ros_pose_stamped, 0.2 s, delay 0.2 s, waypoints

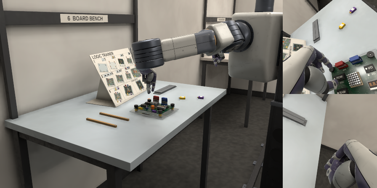R 470 -310 164, 0 0 -100, 100 0 0, 0, tips 21 44 80, 17 48 125, 6 44 74, -10 40 66, -23 39 60. L 444 275 101, -1 1 -100, -45 89 1, 18, tips 14 -24 124, 15 -72 126, 7 -44 74, -10 -41 64, -22 -40 58. Base. Camera -503 1125 433, 74 -62 -27, -64 -77 0
right_pose: {position: {x: 0.4701, y: -0.3100, z: 0.1637}, orientation: {x: -0.707, y: -0.707, z: 0.001, w: 0.001}}
right_gripper: {position: 0.0000}
right_thumb: {thumb_x: 0.0209, thumb_y: 0.0444, thumb_z: 0.0801}
right_index: {index_x: 0.0172, index_y: 0.0479, index_z: 0.1245}
right_middle: {middle_x: 0.0059, middle_y: 0.0436, middle_z: 0.0744}
right_ring: {ring_x: -0.0102, ring_y: 0.0402, ring_z: 0.0660}
right_little: {little_x: -0.0226, little_y: 0.0387, little_z: 0.0599}
left_pose: {position: {x: 0.4443, y: 0.2747, z: 0.1005}, orientation: {x: 0.233, y: -0.972, z: -0.004, w: 0.005}}
left_gripper: {position: 0.0183}
left_thumb: {thumb_x: 0.0142, thumb_y: -0.0245, thumb_z: 0.1243}
left_index: {index_x: 0.0151, index_y: -0.0717, index_z: 0.1264}
left_middle: {middle_x: 0.0066, middle_y: -0.0440, middle_z: 0.0738}
left_ring: {ring_x: -0.0097, ring_y: -0.0413, ring_z: 0.0641}
left_little: {little_x: -0.0215, little_y: -0.0404, little_z: 0.0580}
base: {forward: 0.0000, left: 0.0000, turn_left: 0.000}

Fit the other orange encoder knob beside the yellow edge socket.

right_pose: {position: {x: 0.4697, y: -0.3102, z: 0.1637}, orientation: {x: -0.707, y: -0.707, z: 0.001, w: 0.001}}
right_thumb: {thumb_x: 0.0209, thumb_y: 0.0444, thumb_z: 0.0799}
right_index: {index_x: 0.0165, index_y: 0.0483, index_z: 0.1248}
right_middle: {middle_x: 0.0059, middle_y: 0.0435, middle_z: 0.0754}
right_ring: {ring_x: -0.0102, ring_y: 0.0402, ring_z: 0.0667}
right_little: {little_x: -0.0226, little_y: 0.0384, little_z: 0.0601}
left_pose: {position: {x: 0.4906, y: 0.2384, z: 0.0966}, orientation: {x: 0.317, y: -0.949, z: -0.004, w: 0.004}}
left_gripper: {position: 0.0174}
left_thumb: {thumb_x: 0.0142, thumb_y: -0.0238, thumb_z: 0.1243}
left_index: {index_x: 0.0153, index_y: -0.0697, index_z: 0.1257}
left_middle: {middle_x: 0.0066, middle_y: -0.0440, middle_z: 0.0739}
left_ring: {ring_x: -0.0097, ring_y: -0.0413, ring_z: 0.0649}
left_little: {little_x: -0.0215, little_y: -0.0394, little_z: 0.0586}
base: {forward: 0.0000, left: 0.0001, turn_left: 0.000}
